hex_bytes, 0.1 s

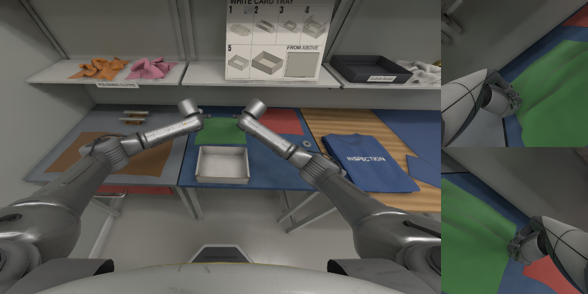R 137 585 642, 0 100 3, 3 -3 100, 0, tips 18 46 133, 26 57 136, 6 53 135, -12 55 131. L -117 585 646, 0 100 3, -4 3 -100, 0, tips 18 -49 132, 26 -58 137, 6 -48 132, -12 -55 131. Base. Head 0 50. Camera 629, 0 77 64, 100 0 0

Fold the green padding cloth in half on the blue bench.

80B80C801800800800FFF7F37E480780181780C7FB82280580082680D800800800800800800FFF7FE82380E8067DC80D7FC7E580B8007E780D800800800800800
